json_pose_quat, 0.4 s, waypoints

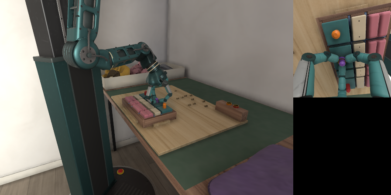R 194 181 60, 0 0 -100, -97 -25 0, 20, tips 0 -19 135, 15 9 135, -16 9 136. Base. Camera 488 -470 374, -44 82 -37, 89 46 -2
{"arm": {"position": [0.194, 0.181, 0.060], "rotation": [0.000, -0.791, 0.612, 0.001], "gripper": 0.020, "thumb": [0.000, -0.019, 0.135], "index": [0.015, 0.009, 0.135], "middle": [-0.016, 0.009, 0.136]}, "base": [0.000, 0.000, 0.000]}

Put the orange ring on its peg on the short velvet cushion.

{"arm": {"gripper": 0.030, "thumb": [0.000, -0.024, 0.136], "index": [0.020, 0.012, 0.136], "middle": [-0.020, 0.012, 0.136]}}
